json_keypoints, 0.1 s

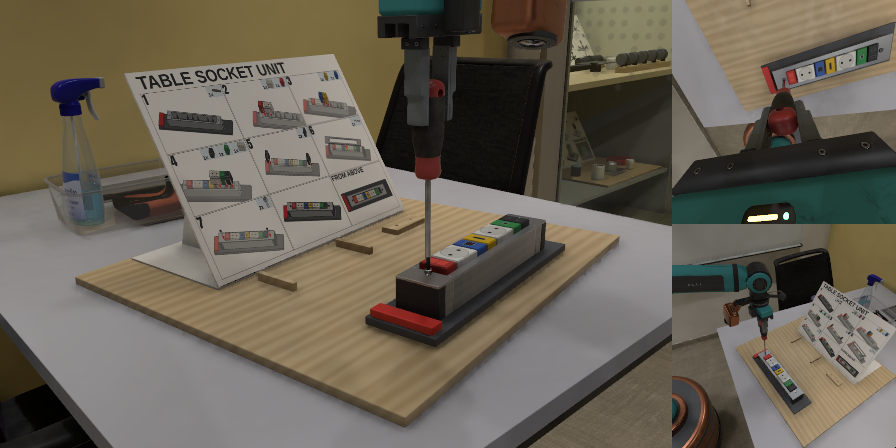R 644 98 244, 0 0 -100, 44 -90 0, 31. Camera 61 414 335, 90 -32 -30, -35 -94 -3
{"arm": {"points": [643.8, 97.9, 363.6, 632.3, 121.0, 243.7, 655.0, 75.3, 243.5]}}

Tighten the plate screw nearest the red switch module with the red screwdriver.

{"arm": {"points": [643.9, 97.4, 368.4, 635.7, 104.1, 248.5, 651.5, 91.0, 248.4]}}
